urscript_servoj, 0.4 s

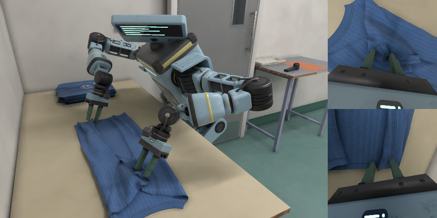R joints 144 14 -117 112 -108 54 -12, 506 13 30, 40 22 -89, 79 42 45, 40. L joints 102 109 -82 133 58 -53 -124, 407 509 38, 55 16 -82, 29 -96 1, 40. Torso joints 295. Base. Camera 607 1160 572, -36 -84 -41, -92 40 0
servoj([2.5152, 0.2513, -2.0415, 1.9570, -1.8922, 0.9377, -0.2043]) # right
rq_move(162) # right
servoj([1.7846, 1.8965, -1.4226, 2.3272, 1.0056, -0.9171, -2.1724]) # left
rq_move(162) # left
set_torso([0.295])
set_base([0.000, 0.000, 0.0000])

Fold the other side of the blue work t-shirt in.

servoj([2.4978, 0.1983, -1.9998, 1.7888, -1.6110, 1.0144, -0.3672]) # right
servoj([1.8210, 1.9029, -1.4209, 2.3306, 1.0507, -0.9501, -2.2052]) # left
set_base([0.000, 0.000, 0.0004])
